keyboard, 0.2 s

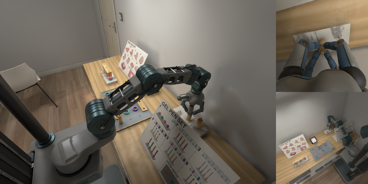R 292 650 581, 0 100 0, 51 0 86, 21, tips 0 -19 157, 20 0 156, 0 21 158, -20 0 157. Base. Camera 757, -3 64 77, 100 5 0

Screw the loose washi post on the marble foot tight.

> e26 x15
